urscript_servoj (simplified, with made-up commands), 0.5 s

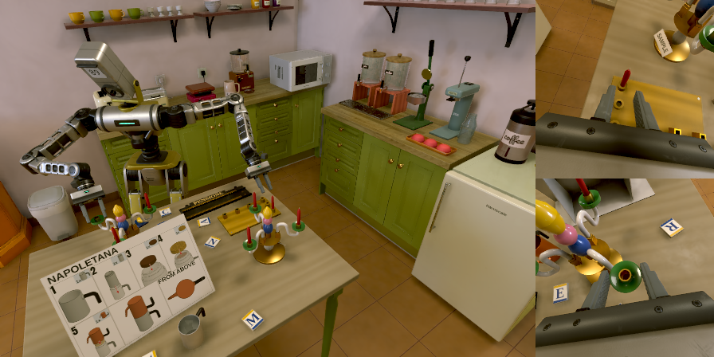R joints 67 33 -78 107 -139 61 47, 528 -23 149, 60 38 -70, 52 -85 -1, 49. L joints 78 116 -106 104 -129 25 50, 309 650 112, 59 38 -71, 54 -84 0, 30. Torso joints 419. Base. Camera 1444 684 914, -84 -2 -55, 0 100 -3
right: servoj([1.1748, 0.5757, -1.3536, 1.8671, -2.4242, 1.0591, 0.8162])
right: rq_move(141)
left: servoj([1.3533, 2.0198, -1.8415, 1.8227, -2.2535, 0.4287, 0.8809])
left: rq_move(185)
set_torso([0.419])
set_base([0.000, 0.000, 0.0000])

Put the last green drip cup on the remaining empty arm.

right: servoj([1.1722, 0.5760, -1.3543, 1.8665, -2.4275, 1.0562, 0.8171])
right: rq_move(97)
set_base([0.000, 0.000, 0.0003])
